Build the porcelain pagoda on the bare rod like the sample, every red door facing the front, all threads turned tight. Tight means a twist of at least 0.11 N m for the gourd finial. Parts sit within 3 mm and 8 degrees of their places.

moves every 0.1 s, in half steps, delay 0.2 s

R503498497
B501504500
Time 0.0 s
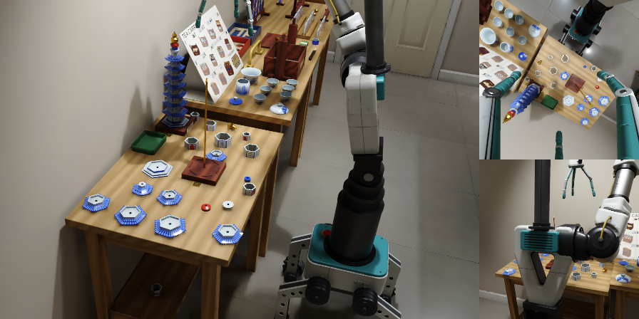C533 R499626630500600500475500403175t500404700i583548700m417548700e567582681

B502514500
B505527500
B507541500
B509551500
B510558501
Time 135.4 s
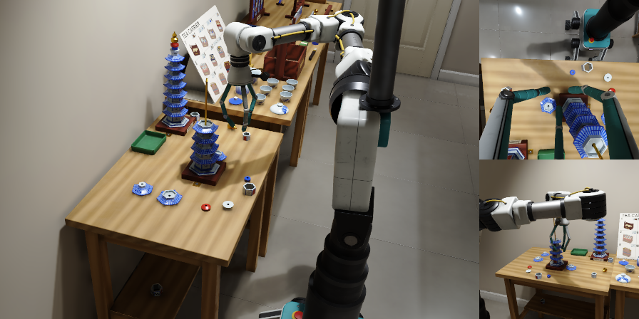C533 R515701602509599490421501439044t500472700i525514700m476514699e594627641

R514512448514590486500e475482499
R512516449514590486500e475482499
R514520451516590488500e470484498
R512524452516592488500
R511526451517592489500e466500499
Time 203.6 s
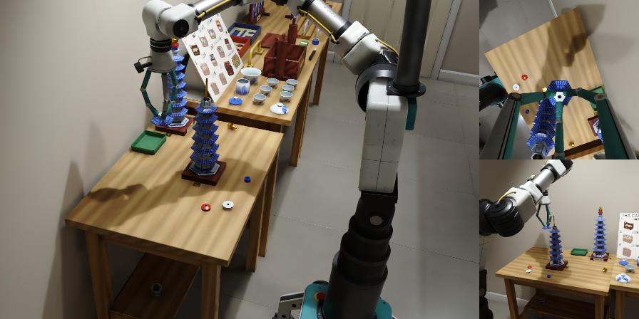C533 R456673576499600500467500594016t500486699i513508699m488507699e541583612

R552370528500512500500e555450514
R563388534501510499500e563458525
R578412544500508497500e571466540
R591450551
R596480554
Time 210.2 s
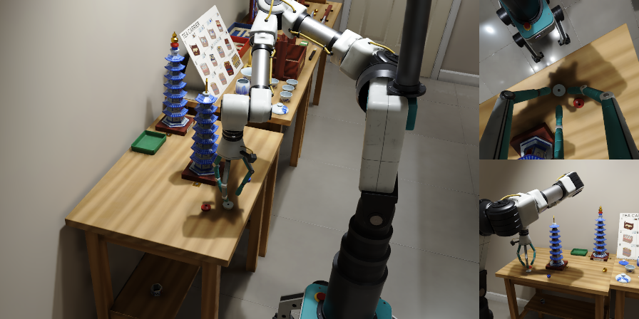C533 R506731549500600500404500474040t500473699i523513700m477513699e534611622

R500548500
R501562499
R500554497e491550505
R500534497e497538508
hold
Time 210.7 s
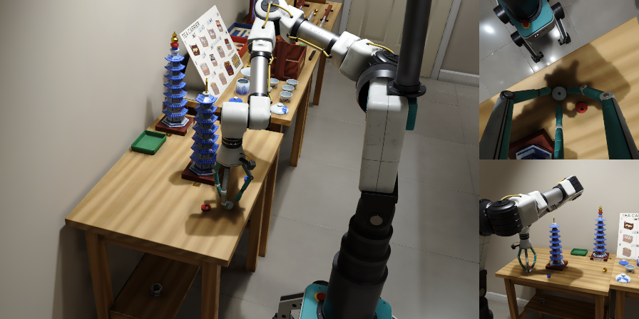C533 R506739549500600500404500474040t500473699i523513700m477513699e532617622

hold
Rt500503500i497498500m502499500
Rt500505500i496497500m504498500
Rt500505500i496497500m504498500
Rt500505500i495497500m504497500
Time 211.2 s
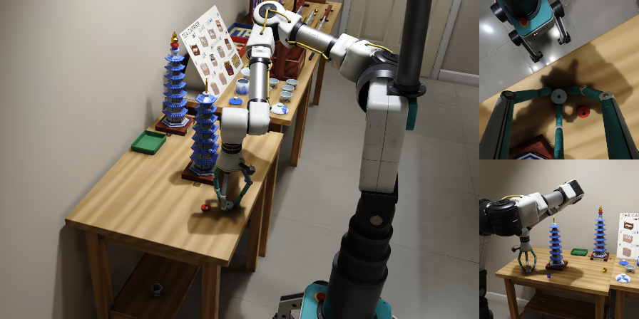C533 R506741549500600500404500474033t500477699i520511700m480512699e532620623

Rt500505500i495497500m504497500
Rt500501500i498499500m501499500
Rt500504498i494496497m507496497
Rt500509496i488493495m512493495
Rt500512496i486492494m514492495
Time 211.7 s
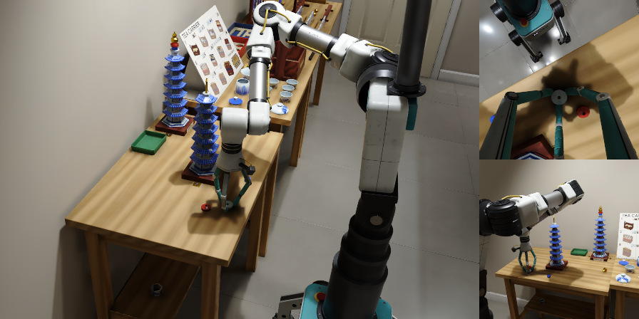C533 R506741549500600500404500474028t500479699i517510699m482510699e532620623

Rt500511497i486492495
hold
Ri487492496
hold
hold
R503480497
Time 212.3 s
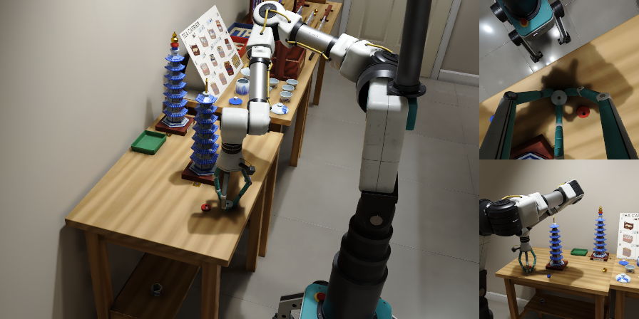C533 R506741549500600500404500474027t500480699i517510699m482510699e532620623

R501458499
R499426501500502500500
R496400507500504500500
R491380517500510500500
R488370528501516499500e552418528
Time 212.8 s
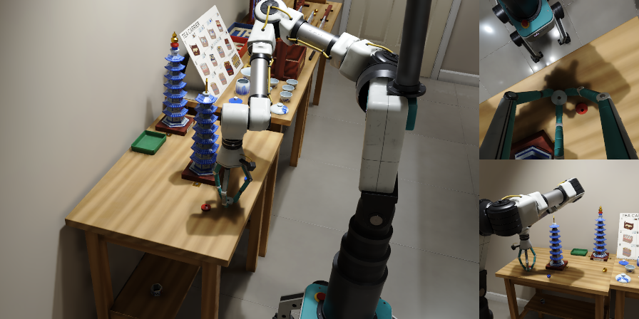C533 R506734549500600500403499474027t500481699i517510699m482510699e535614624

R484364538501522499500e560418531
R481362543501524499500e566424534
R478360546500526500500e567430530
R478360546500526500500
R478360546501526499500
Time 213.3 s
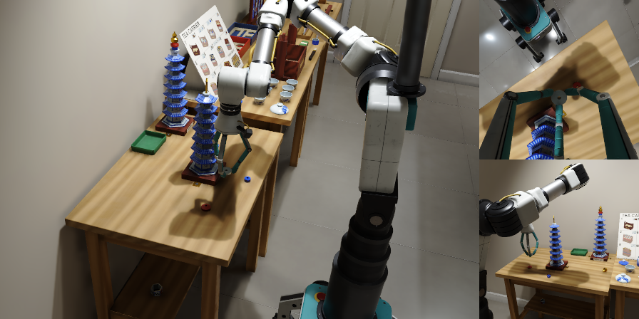C533 R502705557499600500401499489027t500481699i517510699m482510699e547598630

R478360546501526499500
R478360546501526499500e555452514
R478360546501526499500e551456510
R478360546501526499500e545458504
R476362548501526499500e540462501
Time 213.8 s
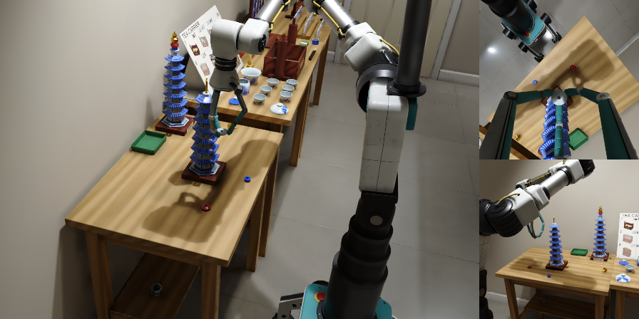C533 R498680567500600500400500505027t500481699i517510699m482510699e559587634

R473364550500526500500e534462495
R473372556500524500500
R466406574500520500500
R458446590501514499500
R457484588
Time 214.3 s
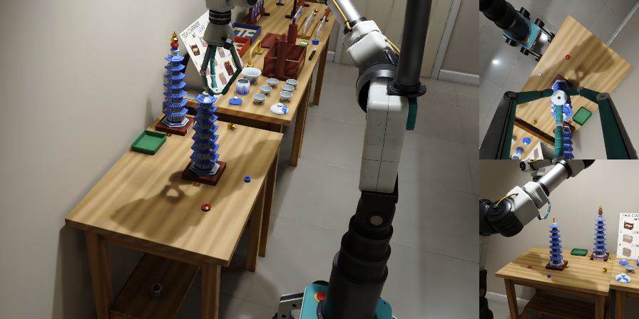C533 R492651579500600499403500524027t500481699i517510699m482510699e566580634

R465504573
R479508545
R492504521501502501500
hold
hold
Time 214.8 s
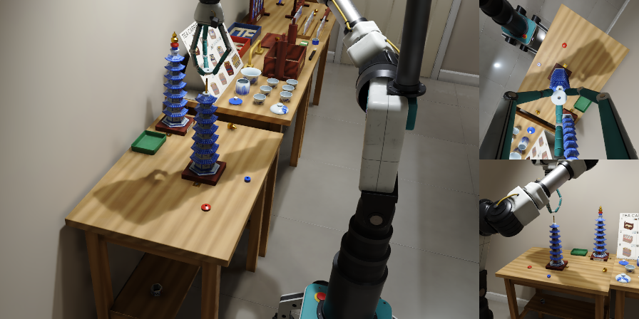C533 R485650593501600500404501528027t500481699i517510699m482510699e566584636

R500498497
hold
R502504496
R502516493e501504504
R502526493499498501500e501508507
R502532493
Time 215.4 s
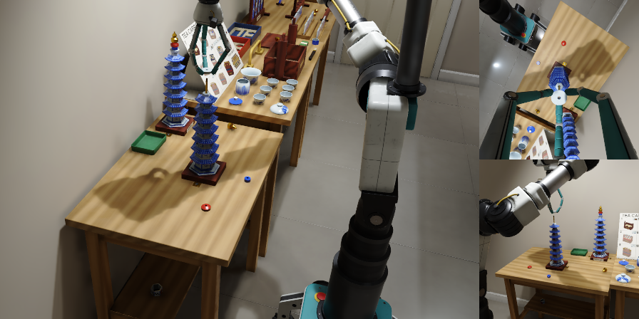C533 R485650593500600500404500528027t500481699i517510699m482510699e566584636

R502542496
R502558496
R503564497
R502556496t500509498i487491495m514491495
R502538496
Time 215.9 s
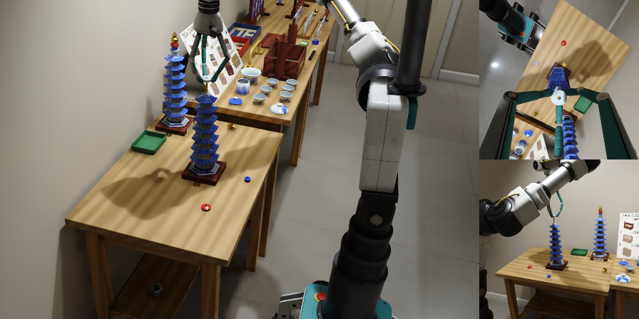C533 R485659593500600499404500528027t500481699i516510699m482510699e565587638

hold
Rt500505499i494496498m507496498
Rt500501500i500501500m500501500
Rt500499500i501501500m499501500
Rt500499500i502501500m499501500
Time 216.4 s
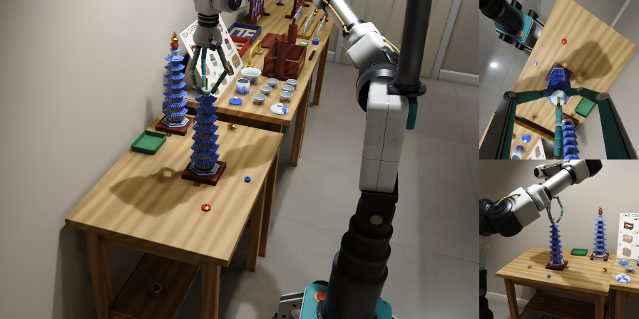C533 R485666593500600499404500528028t500480699i516510699m481510699e565589639

Rt500498500m499501500
R501498499i502500500
hold
Ri502501500
Rt500499500
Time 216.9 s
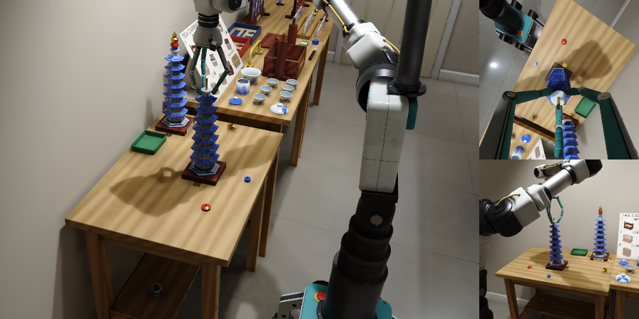C533 R485666593500600499404500528033t500477699i519511699m479512699e565590639

Ri502501500
Rt500499500
Rt500499500m499501500
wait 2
R502496496
R502486496e497520511
R504468496501500501500e491534520
R504450499e487542524
R504434499e484538521
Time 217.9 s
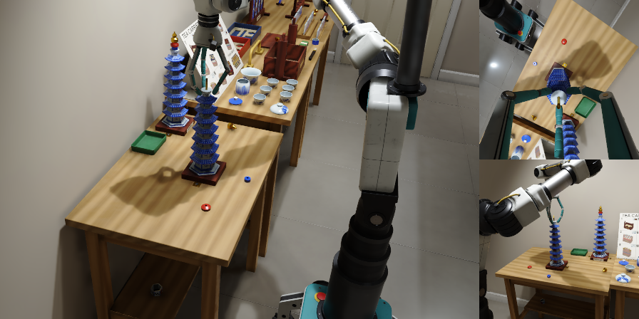C533 R485665593500600499404500527037t500475699i522512699m478513699e564592641

R501432499e484526512
R500440497e487514507
R500448497e490508504
R500452497e489508503
R501456499e487512501
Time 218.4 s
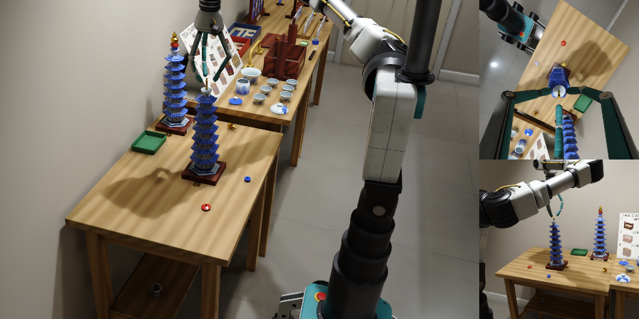C533 R485653593499600499404499528037t500475699i522512699m478513699e561596643

R500466497e486520500
Re486532500
hold
hold
hold
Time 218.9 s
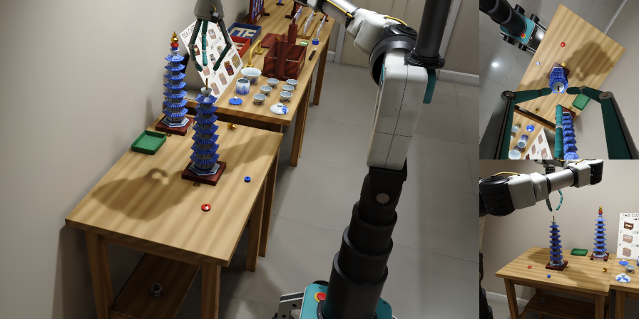C533 R485646593499600499404499528037t500475699i522512699m478513699e558599643

R503496497
hold
Rt500501500i499500500m501499500
R512508483500506500500e506494503
R523522461500512500500t500505499i494497498m506496498e510486504
R540542434500520500500t500503500i498499500m502499500e506494503
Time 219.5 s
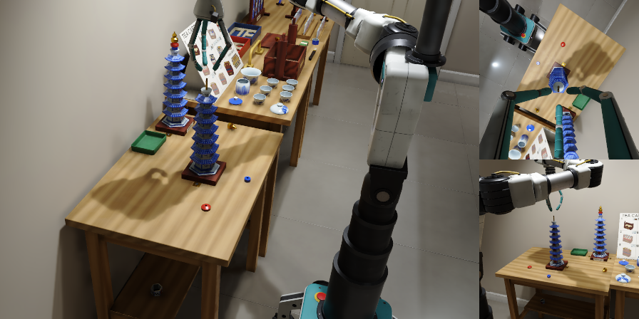C533 R485647592499600499404499528036t500476699i521512699m479512699e558600643

R551556412500526500500t500502500i498498500m503499500e496506498
R559568399499528499500t500499501i502501501m498501501e492518497
R563572395499530499500t500501500i499499500m501499500
R564574394499532499500t500506498i493496498m507496498
R565574391499532499500t500501500i499500500m501500500
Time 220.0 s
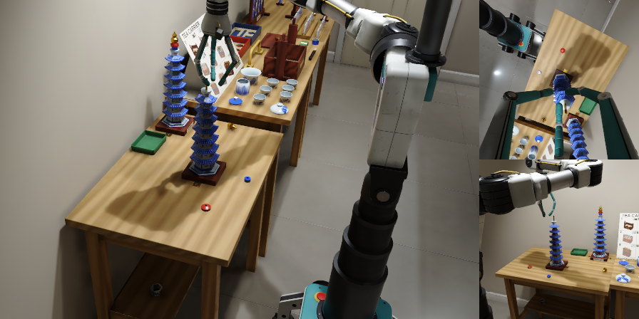C533 R493657578499600500409499542030t500479699i519511699m482511699e557600642

R565574391499532499500t500498501m498501501
R565572391500532500500
R566580401500534500500
R567588414500538500500
R562602452499540499500
